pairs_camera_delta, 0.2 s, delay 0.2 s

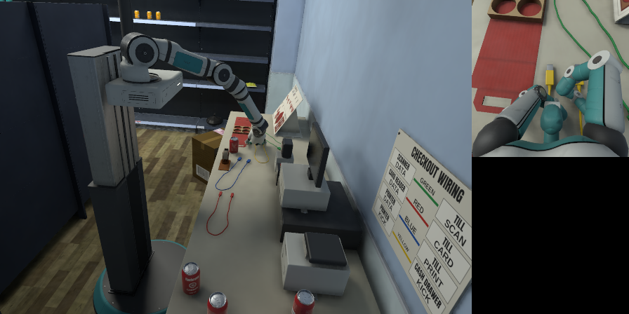R 120 -94 1797, -6 29 95, 57 79 -21, 35, tips 0 28 102, 25 -8 108, 16 22 140, 14 -17 68, -24 -8 141. Base. Camera 760, 5 -88 -46

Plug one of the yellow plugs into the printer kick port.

position x=-2 y=+16 z=+10 rotation rx=+0.0 ry=-0.2 rz=+0.0 grip=-11 thumb thumb_x=+0 thumb_y=+4 thumb_z=-12 index index_x=+0 index_y=+0 index_z=+0 middle middle_x=-15 middle_y=-18 middle_z=-10 ring ring_x=-1 ring_y=-1 ring_z=+17 little little_x=+22 little_y=+8 little_z=-13
